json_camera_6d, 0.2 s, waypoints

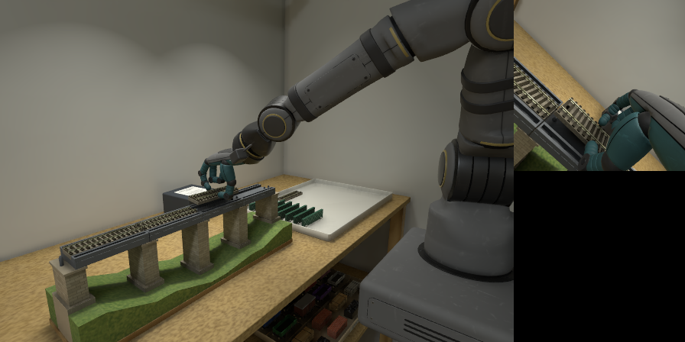R -87 48 636, -21 92 32, -75 -37 56, 14, tips 14 19 91, 14 57 92, 5 34 54. Base. Camera 1181, -1 -97 -23
{"arm": {"position": [-0.087, 0.048, 0.636], "rotation": [-0.632, 0.124, -0.765, -0.745, -0.367, 0.557], "gripper": 0.014, "thumb": [0.014, 0.019, 0.091], "index": [0.014, 0.057, 0.092], "middle": [0.005, 0.034, 0.054]}, "base": [0.000, 0.000, 0.000]}

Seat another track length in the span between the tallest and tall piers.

{"arm": {"position": [-0.088, 0.053, 0.636], "rotation": [-0.633, 0.137, -0.762, -0.747, -0.366, 0.555], "gripper": 0.000, "thumb": [0.014, 0.027, 0.089], "index": [0.015, 0.049, 0.088], "middle": [0.005, 0.034, 0.054]}, "base": [0.000, 0.000, 0.000]}
